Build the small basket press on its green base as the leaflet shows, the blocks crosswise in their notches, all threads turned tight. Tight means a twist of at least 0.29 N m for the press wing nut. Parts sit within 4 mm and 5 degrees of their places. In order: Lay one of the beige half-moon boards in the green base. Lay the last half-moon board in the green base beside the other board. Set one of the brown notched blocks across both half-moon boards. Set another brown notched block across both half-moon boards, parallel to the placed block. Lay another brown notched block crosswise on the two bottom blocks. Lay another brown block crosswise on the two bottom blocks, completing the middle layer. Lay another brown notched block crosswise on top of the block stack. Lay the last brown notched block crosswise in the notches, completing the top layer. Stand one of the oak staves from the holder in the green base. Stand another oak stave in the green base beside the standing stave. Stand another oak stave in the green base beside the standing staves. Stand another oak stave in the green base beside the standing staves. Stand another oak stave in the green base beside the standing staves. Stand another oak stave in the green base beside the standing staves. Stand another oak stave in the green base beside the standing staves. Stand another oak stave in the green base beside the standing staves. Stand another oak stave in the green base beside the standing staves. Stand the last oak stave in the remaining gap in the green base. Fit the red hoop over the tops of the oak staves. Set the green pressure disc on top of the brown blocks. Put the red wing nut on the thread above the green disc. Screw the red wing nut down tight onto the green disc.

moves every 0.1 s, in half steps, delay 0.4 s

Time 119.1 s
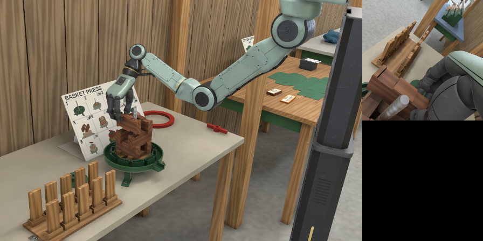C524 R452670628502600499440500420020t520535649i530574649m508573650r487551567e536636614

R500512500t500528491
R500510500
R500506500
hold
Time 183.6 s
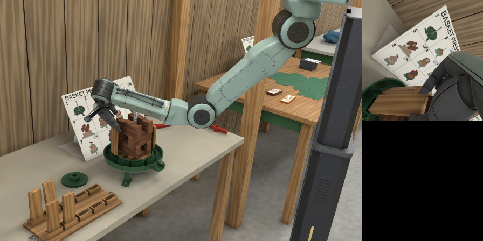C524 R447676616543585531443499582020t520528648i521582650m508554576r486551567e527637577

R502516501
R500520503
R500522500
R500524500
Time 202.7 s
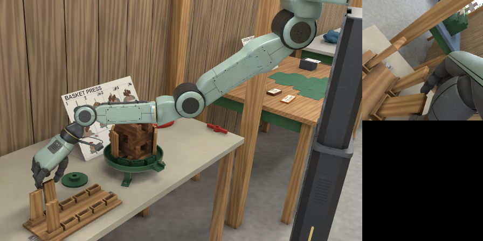C524 R403696541475595518440500420026t519525649i520588650m508552589r487548580e515624569

hold
R500498500
hold
hold
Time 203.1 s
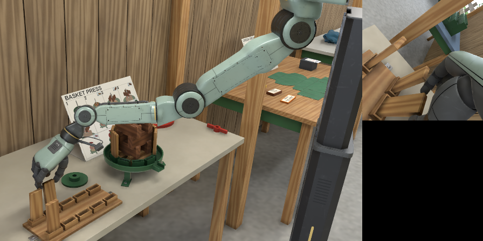C524 R403696541475595518440500420026t519525649i520588650m508552589r487548580e515624569

hold
Rt500504500i500498500
Rt500505500i500497500
Rt500505500i500497500
Rt500504500i500496500
Rt500500499i499500500
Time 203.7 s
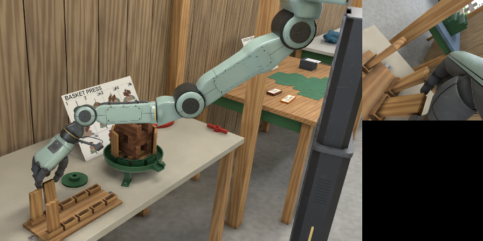C524 R403696541475595518440500420026t519525649i520588650m508552589r487548580e515625569

Rt500505499i500496500m500500499r500500499
Rt500510498i501491498m500500496r500500496
Rt501512498i502488498
Rm500500496r500500496
Rt501512498i502488498m500500496r500500497
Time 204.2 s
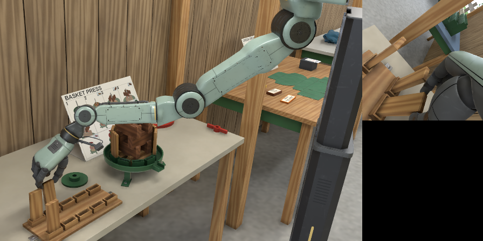C524 R403696541475595518440500420021t520529648i519586650m508552589r487548580e515625569

Rm500500496r500500497
Rm500500496r500501497
hold
Rt501512497m500500496r500501497
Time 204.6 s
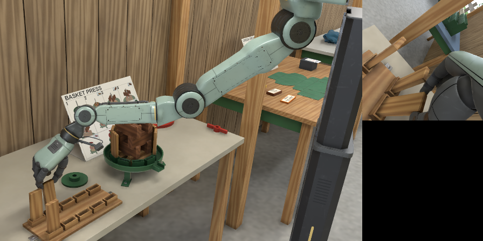C524 R403696541475595518440500420019t520531648i520585650m508552585r487548575e515625569

R500494500
R499484502m500501497r500501497
R497472503
R496460505
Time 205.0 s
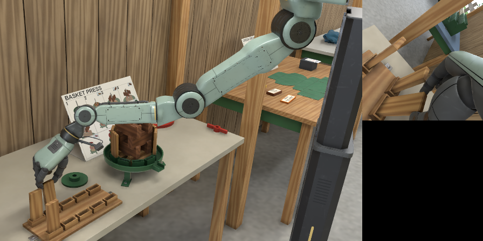C524 R403696541475595518440500420019t520531649i520585650m509552580r487549571e515625569

R502454507m500501499r500502499
R513456516
R527466526
R542474537
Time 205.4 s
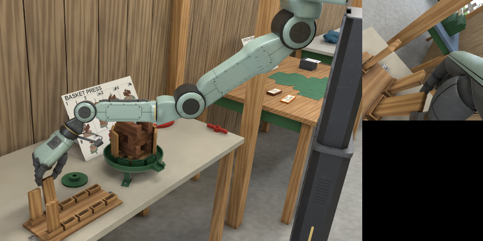C524 R403692542475595518440500420019t520531648i520585650m508553577r487550568e516625569

R553482543500500500500
R557484547502500501500
R568482553
R575480560503500500500
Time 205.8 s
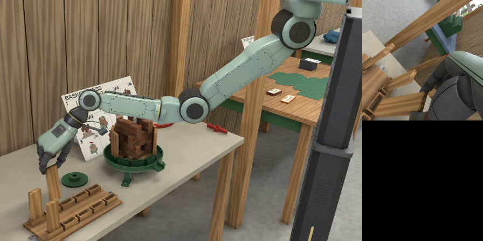C524 R407683546475595518440499420019t520531648i520585650m508554576r487552567e520630571

R582478568504500501500
R586478572
R589480571502500501500
R589482571503500503500
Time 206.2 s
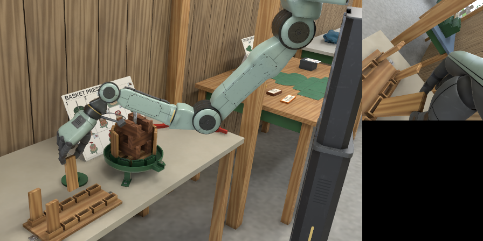C524 R423678559473594519440499420019t520531648i520585650m508554576r487552567e536644577

R589484571
R589486571503500500500
R586490575504502501500
R586494577504502501500
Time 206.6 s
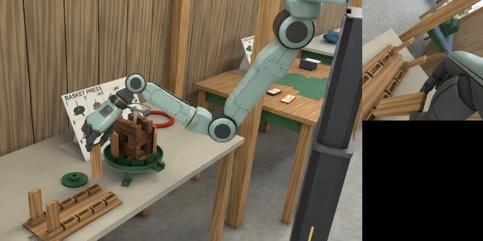C524 R440673573470593520440498420019t520531648i520585650m508554576r487552567e548651582

R586500577504500501500
R584508580
R578516584503500500500
R570522584504500501500
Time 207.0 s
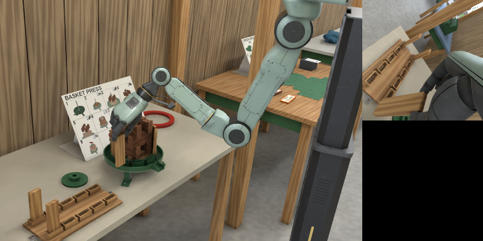C524 R459670589468592523440499420019t520531648i520585650m508554576r487552567e564657585

R552520569
R533516547
R516512524501502498500
hold
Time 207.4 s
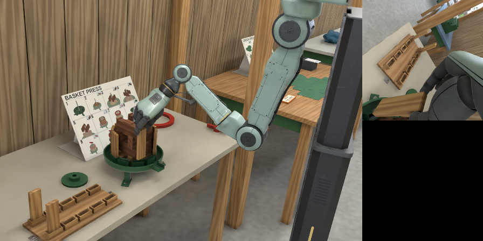C524 R478672607466591524440499420019t520531648i520585650m508554576r487552567e577660587

R500500500
hold
hold
R497502503
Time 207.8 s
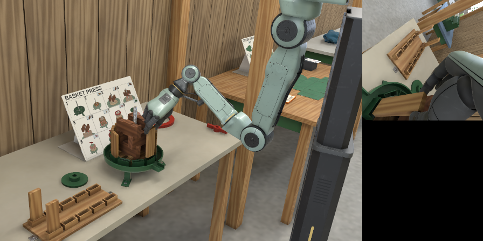C524 R484675615466591525440499420019t520531648i520585650m508554576r487552567e582661587

R497506503498500499500
R499510504
R499514504497502500500
R499520502
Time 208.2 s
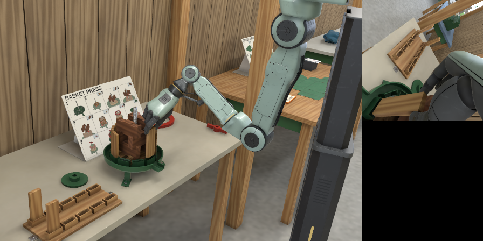C524 R484675615466591525439500420019t520531648i520585650m508554576r487552567e582661587

R500524500
R500524500
R500524500
R500520500
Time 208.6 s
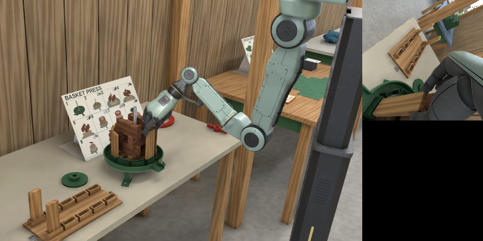C524 R484678616467591524439499421019t520531648i520585650m508554576r487552567e582661587

R500512500
R500506500
hold
hold
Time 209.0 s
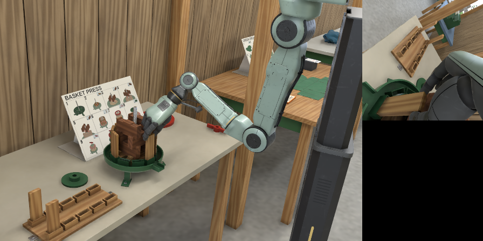C524 R484684616467591524439498421019t520531648i520585650m508554576r487552567e584661586

hold
R500500500t502511498i501487497
hold
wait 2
R500500500
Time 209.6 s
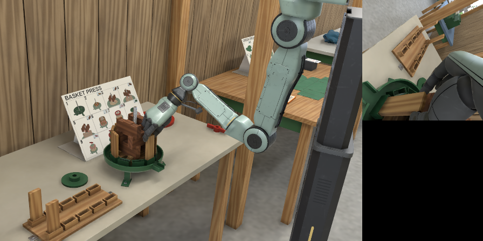C524 R484684616466591524439498421019t519531648i520585650m508554576r487552567e584662585

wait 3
Rt501508498i501492498
Rt500502500i500498500
Rt500499500i500501500
hold
Rt500499500i500501500
hold
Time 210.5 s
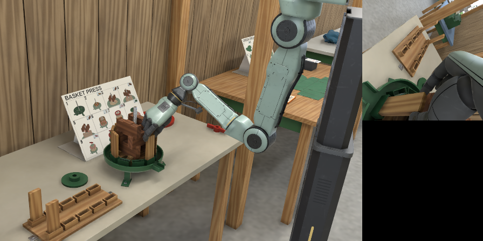C524 R484684616467591524439499421020t520530649i520584650m508554576r487552567e584662585

Rt500498500i500502500
Rt500497500i500502500
hold
Rt500497500i500499500
hold
Ri500498500
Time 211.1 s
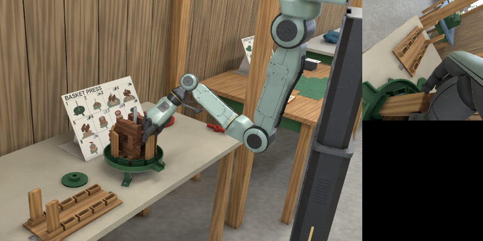C524 R484684616467591524439499421023t520528649i520587650m508554576r487552567e584662585

R500498500t500497500
R500488500
R497476500
R494464495
R486460480
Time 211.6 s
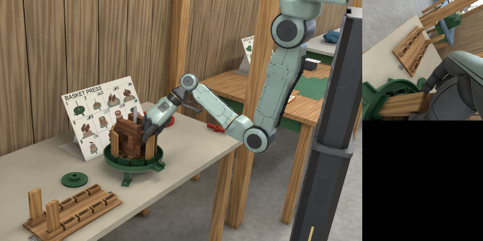C524 R484684616467591524439499421024t520527648i520587650m508554576r487552567e584662585

R465468449m500499503r500499503
R447480420500500497500i500501500m500498508r500499506
R438490407m500498509r500499506
R435498401497498497500m499499508r500499506
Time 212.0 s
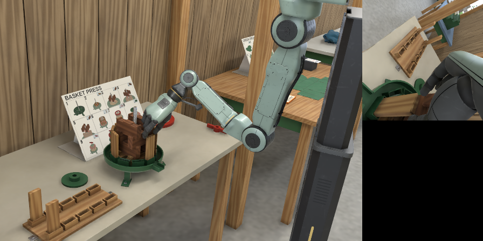C524 R483679616466591524439498421026t520525648i520586650m508554576r487552567e583661586

R435502401i500501500m499500506r500498505
R433506403496500499500m500500503r500498505
R436510403495500496500m500501502
R437512401495498496500m500501502
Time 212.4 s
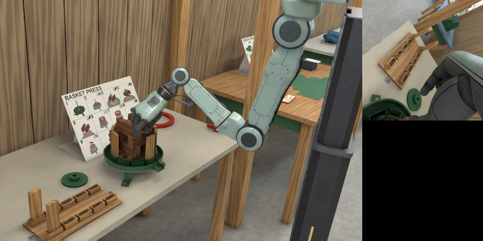C524 R473674600468592525439500421026t520524648i519587650m508552583r487551573e576660586

R435514401496498499500r500500501
R436516403496500499500
R437516401495500496500
R437518401495498496500
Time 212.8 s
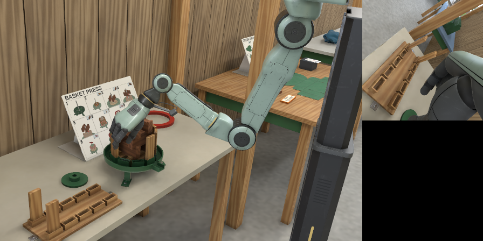C524 R458676579471593523439500421026t520524648i520588650m508552588r487549579e566658582

R436518403495498496500
R436520403495500496500
R435520404496500499500
R436520405496498499500
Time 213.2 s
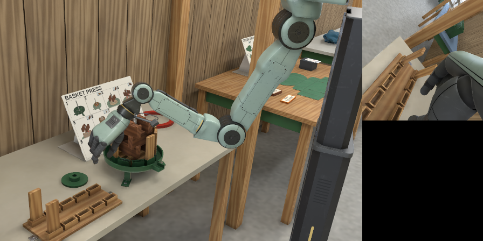C524 R444679557475595520439501421027t520524648i520588650m508552590r487549580e553654576

R441518415
R446518425497500500500
R454518437
R462514449
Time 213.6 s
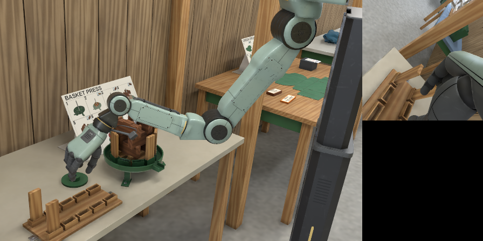C524 R430683535478596518439501421027t520524649i520588650m508552590r487549580e539645568

R475508468
R489504488497500500500
hold
R500500503499500502500
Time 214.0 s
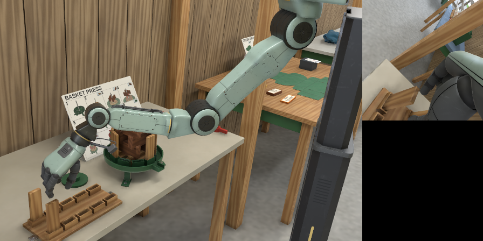C524 R418688517480597517439501420027t520524649i520588650m508552590r487549580e526634559

hold
R500508500
R500524500499500502500
R500534500
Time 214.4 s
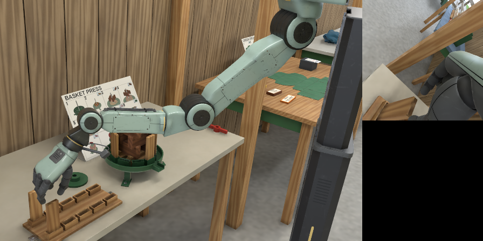C524 R414689513480597516439501420027t520524649i520588650m508552590r487549580e522629557

R500534503
R500522503
R500510500
hold
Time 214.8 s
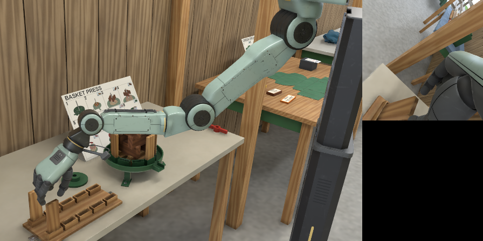C524 R414691513479597516439500420027t520524649i520588650m508552590r487549580e523630557

hold
hold
Rt499503500i500497500
Rt499505500i500496500
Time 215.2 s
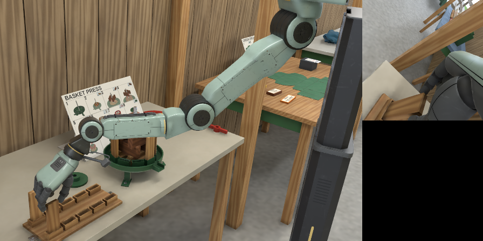C524 R414696513479597515439500420027t520524649i520588650m508552590r487549580e522629557

Ri500496500
Rt500504500i500495500
Rt501500500i500499500
Rt501504499i501495499m500500499r500500499
Rt501510498i501491498m500499496r500500496
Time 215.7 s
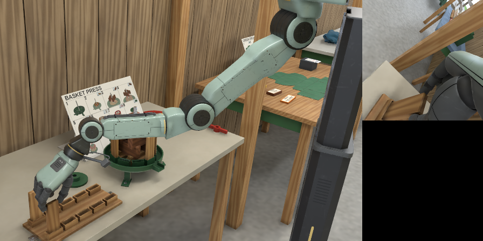C524 R414696513479597515439499420022t519528649i520586650m508552590r487549580e522629557

Rt500512497i501488497
Rm500500496r500500496
Rt501512498i502488498m500500496r500500497
Rt501512498m500500496r500500497
Rm500500496r500500497
Rm500500496r500501497
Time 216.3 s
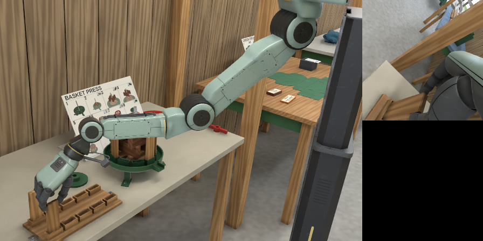C524 R414696513479597515439499420019t520529648i520584650m508552586r487549576e522629557

hold
R500494500m500500497r500501497
R502484501
R502472501m500501498r500501498
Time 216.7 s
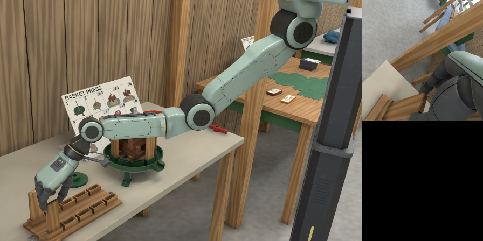C524 R414696513479597515439499420019t519530648i520584650m508552582r487549573e522629557

R500460500
R502456504500502500500m500502499r500502499
R505458512500506500500
R514464533500516500500
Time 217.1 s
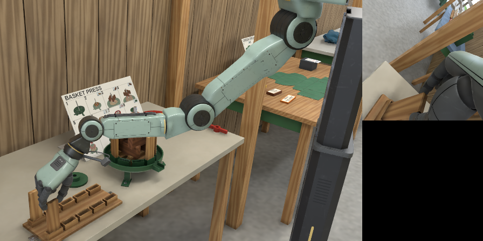C524 R414695513479597515439499420019t519530648i520584650m508552578r487550569e523630557

R523468559500530500500
R533476578501538498500
R538478591501542498500
R540480598501546498500
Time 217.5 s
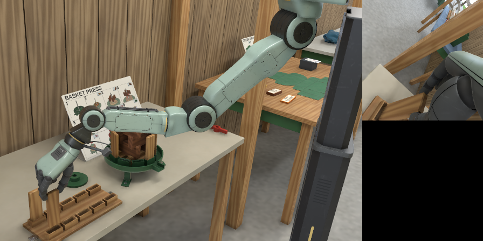C524 R415686514479597516438499422020t519530648i520584650m508554576r487552568e524632557

R538482599501546498500
R540484601501544498500
R543486600503542500500
R543488600503540500500
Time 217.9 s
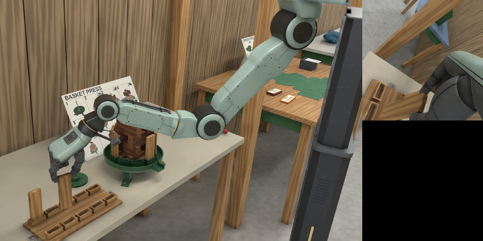C524 R422680531484597520419499441020t519530648i520584650m508554576r487552568e534641563

R543492600503536497500
R543494600503534497500
R544496602501532498500
R546500600501530498500
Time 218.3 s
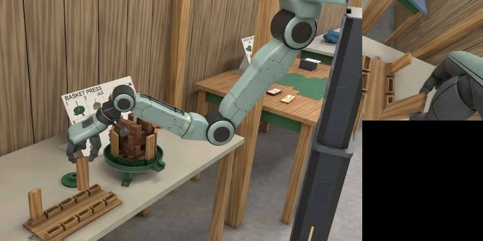C524 R431676553491597524404498471020t519530648i520584650m508554576r487552568e544648569

R547502601501528498500
R547502601501530498500
R548504600503532497500
R545506592503532497500
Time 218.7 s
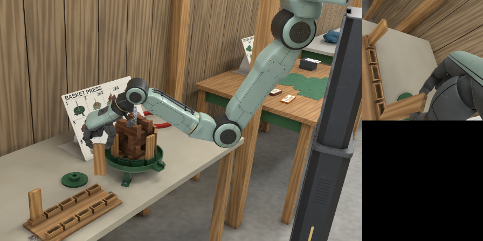C524 R442674575498597525400499497020t519530648i520584650m508554576r487552568e551653574

R535504570503526500500
R523502547503518500500
R512502523
hold
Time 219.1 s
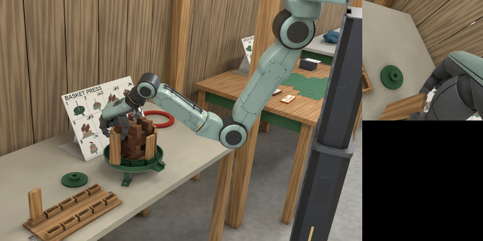C524 R453674597504597525402499519020t519530648i520584650m508554576r487552568e558656580

hold
hold
hold
R500502500
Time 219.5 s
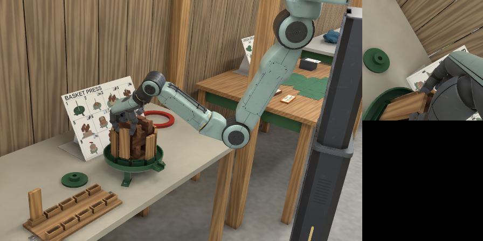C524 R459675608508597525406499533020t519530648i520584650m508554576r487552568e561657582

R500506500500502500500
R502512501499502502500
R502516501
R500520503
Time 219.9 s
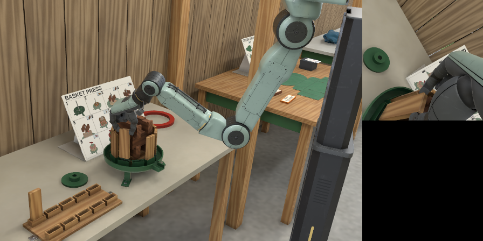C524 R458675608508596525406499533020t519530648i520584650m508554576r487552568e561657581

R500524500
R500526500
R500524500
R502518501t502512497i501488497
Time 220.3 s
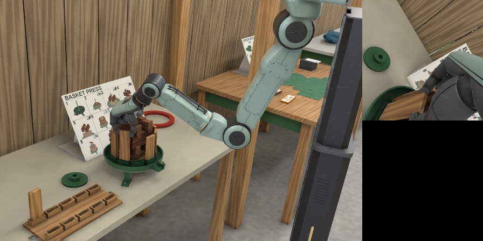C524 R459678608508597525406499534020t519530648i520584650m508554576r487552568e562657581

R500512500
R500506500
hold
hold
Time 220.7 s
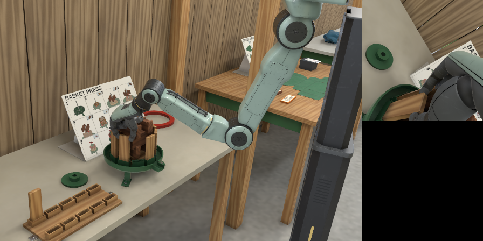C524 R458683608508597525406499534020t519530648i520584650m508554576r487552568e564658581

Rt501509498i501492498
Rt500503500i500497500
Rt500499500i500501500
hold
Ri500501500
